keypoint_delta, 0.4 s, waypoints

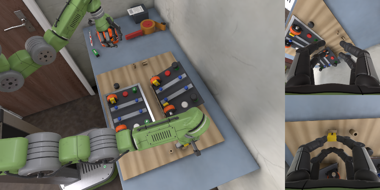R 129 775 188, 0 100 0, -95 1 -32, 17, tips 18 -18 145, 18 15 145, -18 4 146, -18 -5 146. L -193 607 668, 29 95 -12, 38 0 92, 36, tips 18 26 146, 18 -26 147, -18 -26 146, -18 26 147. Base. Camera 856, -7 87 49, 100 8 0

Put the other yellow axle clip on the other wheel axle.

R500478500485499496514499506t500526487i500465480m500463473r500536474 L500500500498500496501500504t500500501i500499500m500499500r500500500
